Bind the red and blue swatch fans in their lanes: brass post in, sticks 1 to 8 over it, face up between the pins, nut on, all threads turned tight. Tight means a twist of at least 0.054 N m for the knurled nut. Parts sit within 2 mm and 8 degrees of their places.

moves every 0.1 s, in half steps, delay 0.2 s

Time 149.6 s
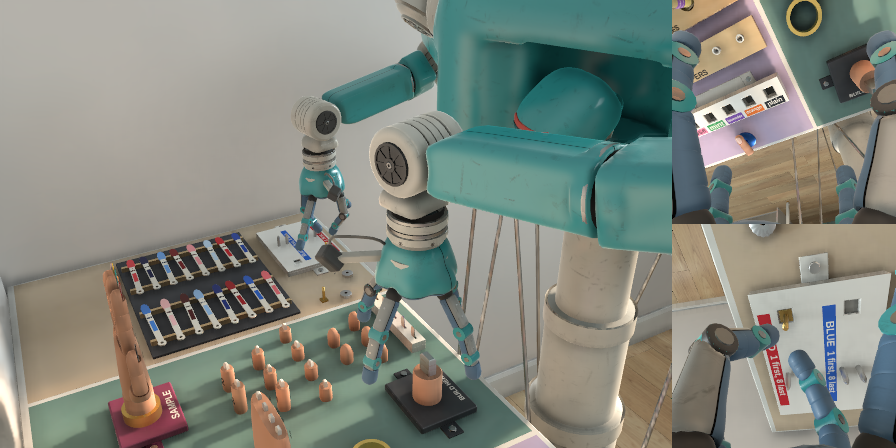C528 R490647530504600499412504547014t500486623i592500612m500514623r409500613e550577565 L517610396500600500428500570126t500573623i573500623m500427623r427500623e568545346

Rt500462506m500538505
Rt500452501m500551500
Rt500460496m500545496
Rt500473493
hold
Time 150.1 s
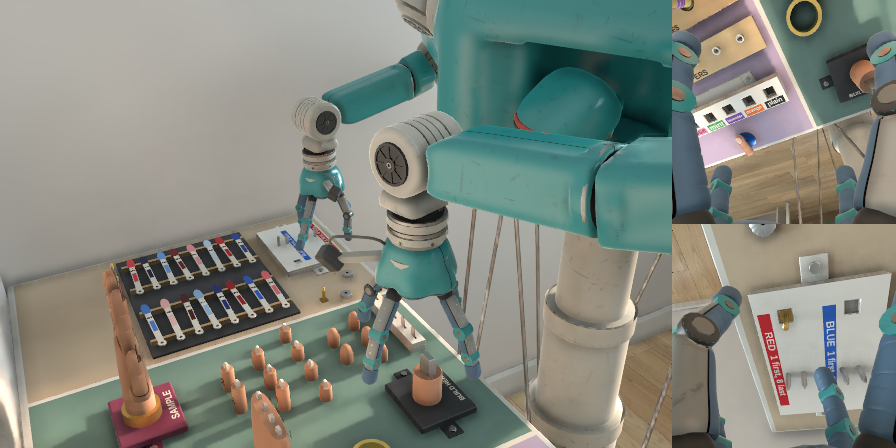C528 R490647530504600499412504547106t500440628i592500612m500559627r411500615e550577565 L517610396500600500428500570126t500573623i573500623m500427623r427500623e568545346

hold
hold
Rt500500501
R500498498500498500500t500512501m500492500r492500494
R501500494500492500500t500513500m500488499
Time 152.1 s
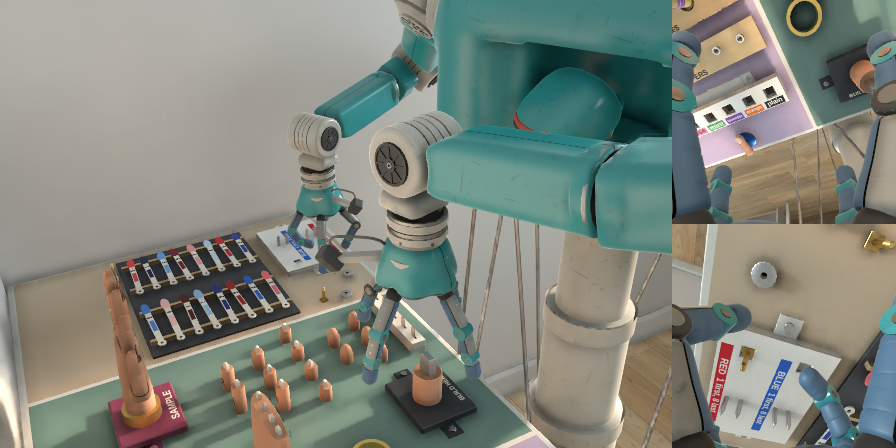C528 R490650517504600500400504497045t500465616i592500612m500523612r405500610e538578566 L517610396500600500428500570126t500573623i573500623m500427623r427500623e568545346

R500502480500478500500t500506498m500496499
R500502480500478500500t500505500
R500502480500478500500t500505500
R500502480500476502500t500506500
R500502482500476502500t500505500
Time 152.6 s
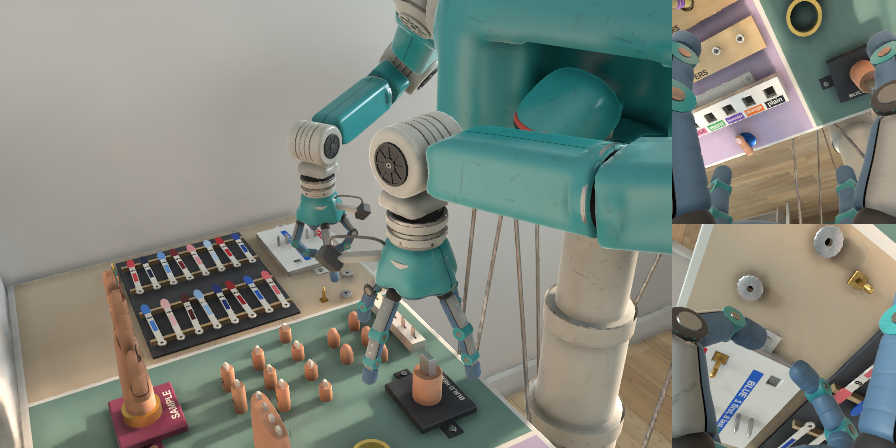C528 R489651511503600501403503477024t500477611i592500612m500515611r405500610e532579566 L517610396500600500428500570126t500573623i573500623m500427623r427500623e568545346

R500502480500478500500t500505500
R500502480500478500500t500505500
R500502480500478500500t500501499i503500498m500497499r499500499
R500502480500476500500t500502500i504500497m500500501r498500498
R500502482500476500500m500501500
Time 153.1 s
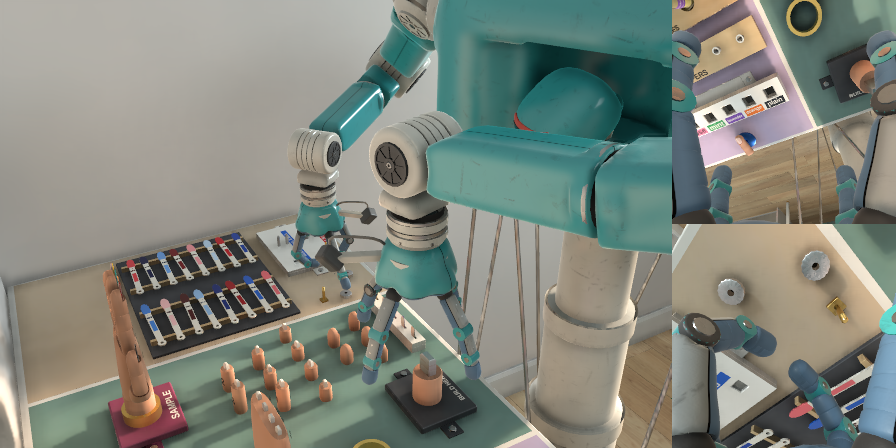C528 R489652506502600501410503456016t500485611i593500612m500514611r405500610e526581565 L517610396500600500428500570126t500573623i573500623m500427623r427500623e568545346

R500504482500478500500
R500504480498478502500m500501500
R500502480498478502500
R500502480500478500500
R500502480500476500500
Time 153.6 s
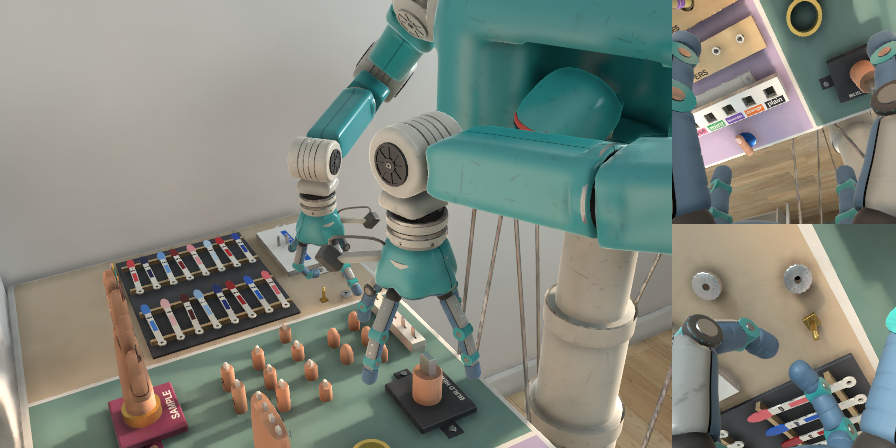C528 R489654500502600501422502438015t500486611i595500610m500514611r406500610e520582563 L517610396500600500428500570126t500573623i573500623m500427623r427500623e568545346

R500502482500478500500
R501502484500482500500
R500502490500486500500
R501500496
hold
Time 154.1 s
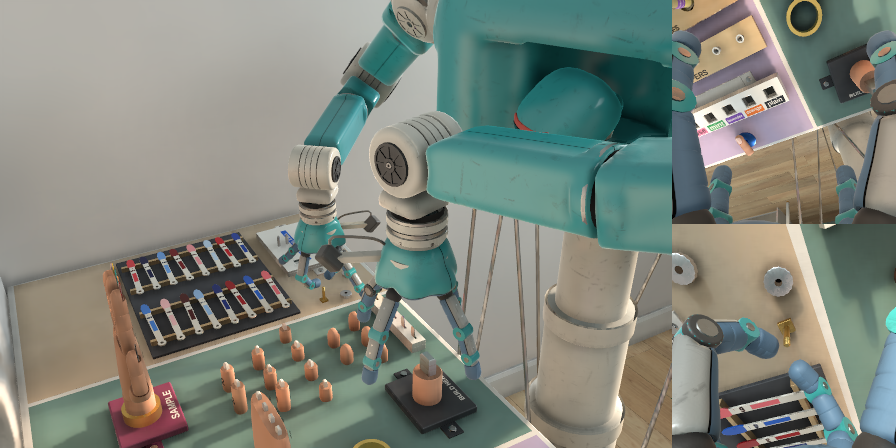C528 R489655495501600501435502424015t500486611i595500610m500514611r406500610e514584560 L517610396500600500428500570126t500573623i573500623m500427623r427500623e568545346

hold
R500510500
R500522500
R500522500
R502516500
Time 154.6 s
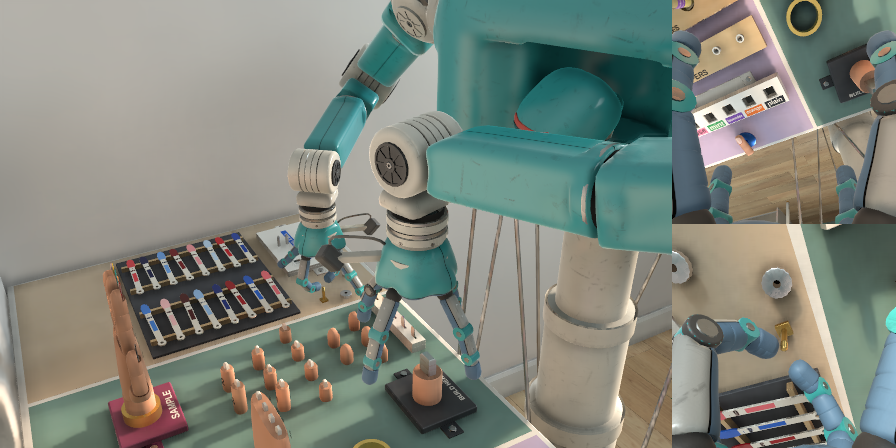C528 R489657495501600501437502423015t500486611i595500610m500514611r406500610e513584560 L517610396500600500428500570126t500573623i573500623m500427623r427500623e568545346

hold
hold
R500498500
hold
hold
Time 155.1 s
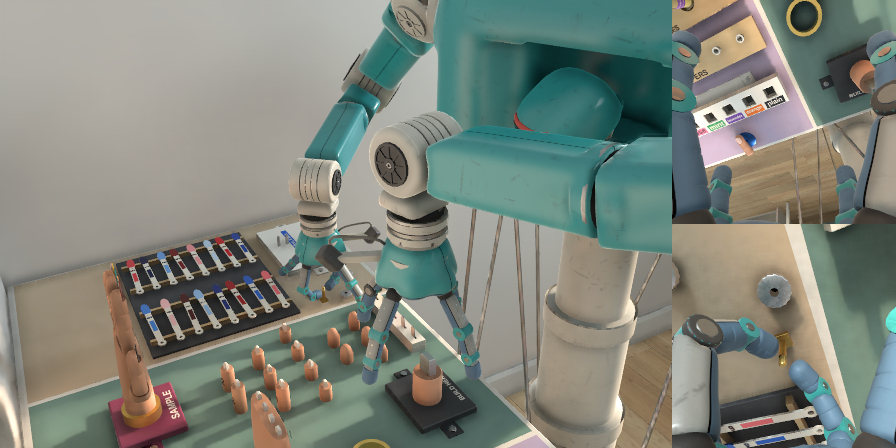C528 R489660495501600501437502423015t500486611i595500610m500514611r406500610e514586558 L517610396500600500428500570126t500573623i573500623m500427623r427500623e568545346

hold
Rt500505500m500495500r498500498
hold
Rt500505500m500495500
Rt500505500m500495500
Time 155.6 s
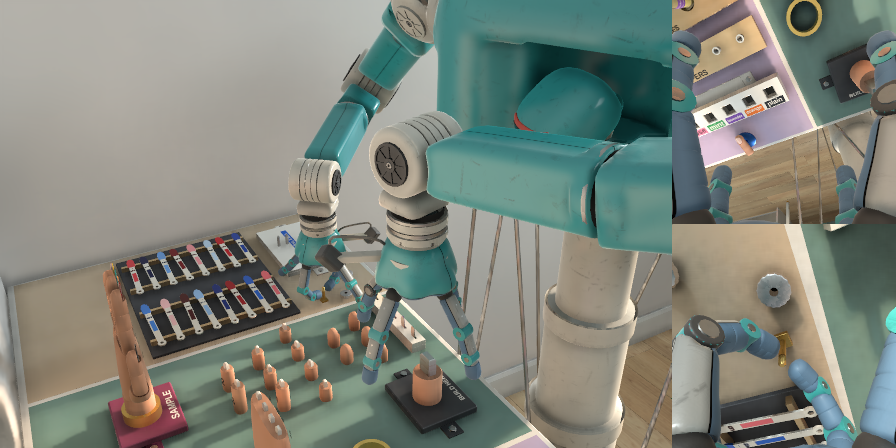C528 R489660495502600501437502423011t500488611i595500610m500513611r406500610e514586558 L517610396500600500428500570126t500573623i573500623m500427623r427500623e568545346

Rt500505500m500495500
Rt500505500m500495500
R500492502t500501499m500498498r498500498
R499480504t500501498i499500501m500497497r500500499
R495472513i498500501m500497496r501500501
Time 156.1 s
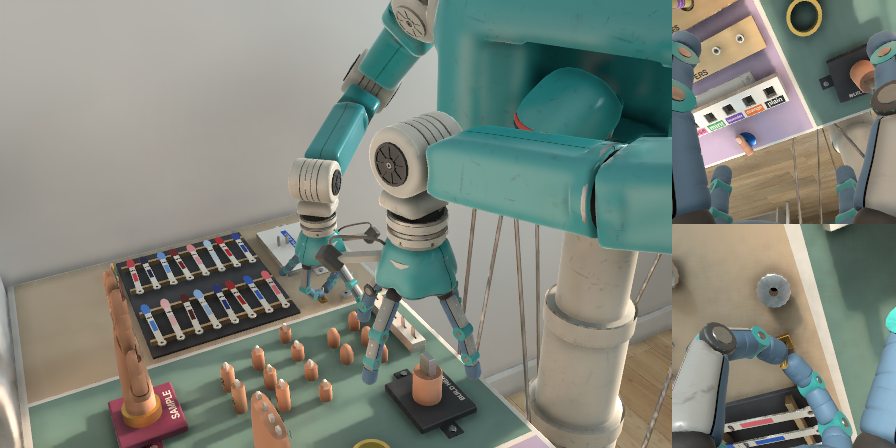C528 R489660495502600501437502423001t500494612i595500610m500508613r406500610e514586558 L517610396500600500428500570126t500573623i573500623m500427623r427500623e568545346

R487470532i498500502r501500501
R477476555500502500500m500498498
R469484575i496500503m500498499
R465488583500502500500i498500501
R465490581500502500500
